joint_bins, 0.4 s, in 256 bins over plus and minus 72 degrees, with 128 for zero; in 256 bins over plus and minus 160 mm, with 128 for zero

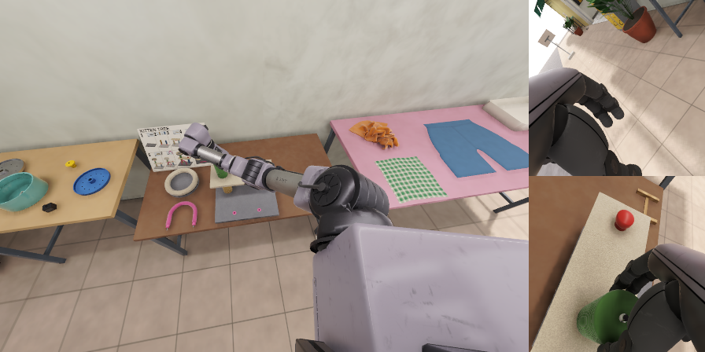R joints 34 33 54 17 -109 161, 461 -613 988, 32 -8 -94, -95 -1 -32, 53, tips 10 12 124, 23 79 125, 5 82 125, -12 43 56, -28 41 51. L joints -8 20 112 5 -58 5, 469 390 978, 15 19 -97, -99 4 -15, 54, tips 16 -12 124, 24 -81 126, 5 -81 125, -11 -40 66, -27 -37 59. Torso joints 600. Base. Head -84 56. Camera 168 -71 1701, 6 -56 -83, -99 -11 0

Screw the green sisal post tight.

128 128 129 129 128 129 108 119 97 136 130 144 131 128 145 133 128 128 128 128 128 128 128 128 128 128 128 128 144 128 128 128 128 128 128 128 128 128 128 128 128 128 128 128 128 128 128 128 128 128
